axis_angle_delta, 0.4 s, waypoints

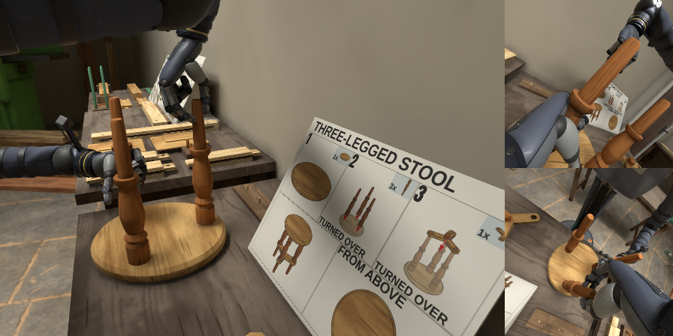R 520 26 276, 35 -8 -93, -91 19 -36, 17, tips 14 31 124, 24 62 125, 5 65 125, -10 40 60, -21 40 55. L 394 72 154, 1 -99 -12, -99 1 -16, 36, tips -26 17 107, 20 -35 73, 6 -32 77, -8 -25 78, -19 -29 83. Base. Camera 260 -635 437, 47 80 -37, 86 -51 -2

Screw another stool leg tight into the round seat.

right position: 0.1 0.1 -0.1; rotation: 0.00 -0.01 -1.00 54.5; gripper: 0.2; thumb: 0.3 2.1 -0.7; index: -0.2 -1.1 -0.4; middle: 0.1 -1.3 -0.5; ring: 0.0 0.1 -0.3; little: 0.0 0.2 -0.3
left position: 0.0 0.0 -0.3; rotation: -0.86 -0.51 0.10 0.3; gripper: 3.6; thumb: 0.0 0.0 0.0; index: 0.0 -0.1 -0.3; middle: 0.0 -0.1 -0.5; ring: 0.0 0.0 -0.6; little: 0.1 -0.1 0.0
base: 0.0 0.0 0.0
